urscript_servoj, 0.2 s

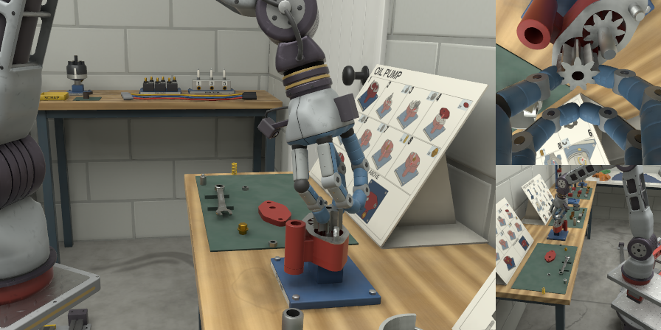R joints 79 13 107 -11 40 -62, 395 -561 122, -6 -35 -93, 98 -17 1, 24, tips 19 -20 146, 18 20 147, -18 7 142, -18 -5 142. Torso joints 231. Camera -215 -723 343, 87 42 -26, 44 -90 2
servoj([1.3847, 0.2300, 1.8709, -0.1886, 0.7022, -1.0865])
rq_move(206)
set_thumb([0.019, -0.020, 0.146])
set_index([0.018, 0.020, 0.147])
set_middle([-0.018, 0.007, 0.142])
set_ring([-0.018, -0.005, 0.142])
set_torso([0.231])

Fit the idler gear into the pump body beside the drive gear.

servoj([1.3831, 0.2295, 1.8701, -0.1897, 0.7034, -1.0842])
rq_move(236)
set_thumb([0.019, -0.007, 0.141])
set_index([0.018, 0.000, 0.139])
set_middle([-0.018, 0.003, 0.140])
set_ring([-0.018, -0.001, 0.140])
